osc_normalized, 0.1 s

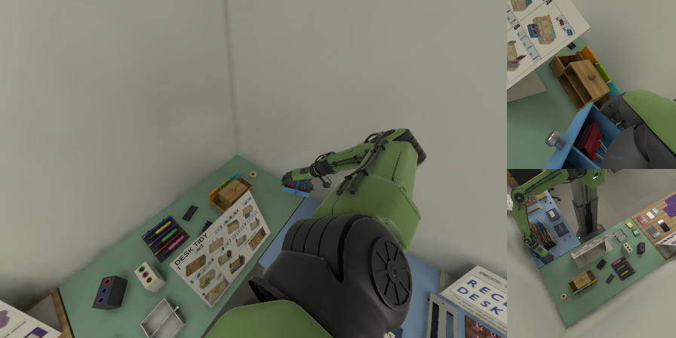R 288 -606 242, 4 -14 -99, 91 41 -2, 96, tips 17 -25 116, 22 116 117, 5 115 120, -11 115 118. Base. Head -49 46. Camera 103 -62 915, 46 -52 -72, -75 -66 0

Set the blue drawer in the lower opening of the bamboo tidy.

[0.071, 0.013, 0.073, -0.002, 0.006, 0.105, -1.00, 0.000, 0.000, 0.000, 0.000, 0.000, 0.000, 0.000, 0.000, 0.000, 0.000, 0.000, 0.000, 0.000, 0.000, 0.000, 0.000, 0.000]
